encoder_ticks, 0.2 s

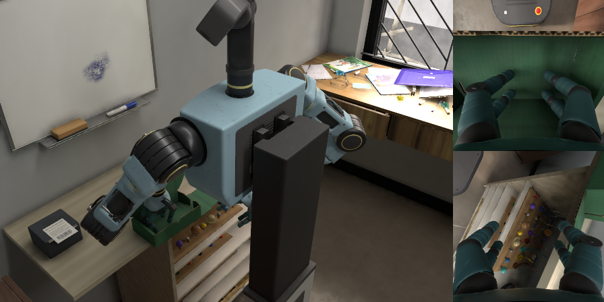R joints -46 37 -19 106 -135 6 144, 238 -193 814, 56 42 -71, 57 42 71, 91, tips 19 -54 131, 19 53 131, -19 51 131, -19 -53 131. L joints 32 23 -74 95 -145 83 155, 358 45 868, 5 -1 -100, 4 100 0, 44, tips 19 30 131, 19 -30 131, -19 -30 131, -19 30 131. Torso joints 871. Base. Camera -526 713 1865, 55 -63 -55, -76 -65 0
1523,2474,1836,3249,516,2121,3689,91,19,-54,131,19,53,131,-19,51,131,-19,-53,131,2416,2307,1203,3129,399,2990,3813,44,19,30,131,19,-30,131,-19,-30,131,-19,30,131,871,0,0,2048

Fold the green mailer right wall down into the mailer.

1513,2585,1849,3344,560,2187,3677,91,19,-54,131,19,54,131,-19,54,131,-19,-53,131,2411,2306,1196,3119,387,2980,3815,54,19,33,131,19,-37,133,-19,-30,131,-19,30,131,871,0,0,2048
